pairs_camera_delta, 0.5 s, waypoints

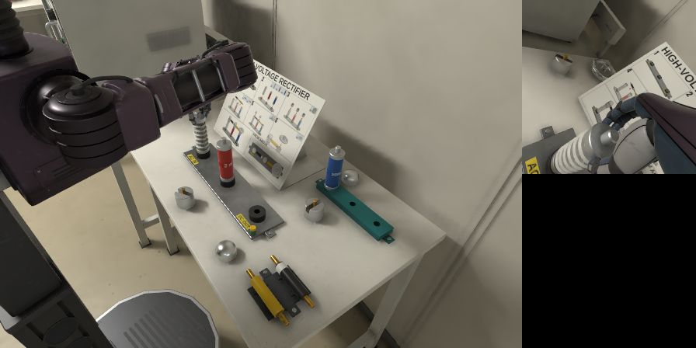R -197 -179 1048, 1 75 66, 44 -60 67, 40, tips 13 13 105, 20 66 105, 5 65 105, -9 36 47, -18 35 43. Base. Camera 701, -1 -76 -66

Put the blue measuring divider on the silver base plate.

position x=+35 y=-13 z=-32 rotation rx=+0.1 ry=+0.0 rz=+0.0 grip=+41 thumb thumb_x=+0 thumb_y=-23 thumb_z=-1 index index_x=+0 index_y=+21 index_z=+0 middle middle_x=+0 middle_y=+22 middle_z=+0 ring ring_x=+0 ring_y=-2 ring_z=+5 little little_x=+0 little_y=-2 little_z=+4 | base forward=+0 left=+0 turn_left=+0.0
